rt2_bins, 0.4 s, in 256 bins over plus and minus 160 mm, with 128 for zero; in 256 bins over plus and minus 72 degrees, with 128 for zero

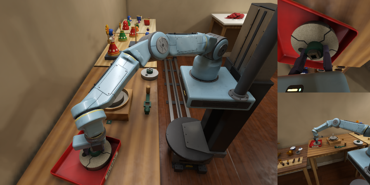R 557 494 48, 1 -1 -100, -94 -33 -1, 44. Base. Camera 382 767 557, 7 -77 -64, -100 -8 -2

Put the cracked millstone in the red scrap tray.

0 128 128 133 128 128 128 135 128 128 128
